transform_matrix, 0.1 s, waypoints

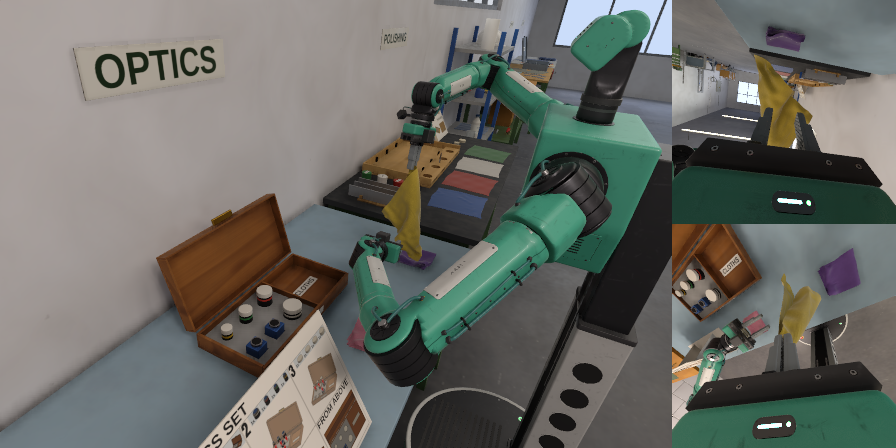R 466 -111 406, -1 24 -97, -34 -91 -22, 2. L 454 28 208, 0 -96 -27, 100 0 -1, 33. Base. Camera 155 1039 829, 38 -79 -48, -88 -46 6
right matrix: 0.939 -0.343 -0.006 0.466 -0.332 -0.913 0.238 -0.111 -0.087 -0.221 -0.971 0.406; gripper: 0.002
left matrix: -0.005 1.000 -0.003 0.454 0.270 -0.001 -0.963 0.028 -0.963 -0.006 -0.270 0.208; gripper: 0.033
base: 0.000 0.000 0.000

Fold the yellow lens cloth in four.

right matrix: 0.998 -0.070 -0.003 0.467 -0.068 -0.980 0.188 -0.110 -0.016 -0.188 -0.982 0.402; gripper: 0.000
left matrix: -0.003 1.000 -0.002 0.455 0.276 -0.001 -0.961 0.029 -0.961 -0.003 -0.276 0.208
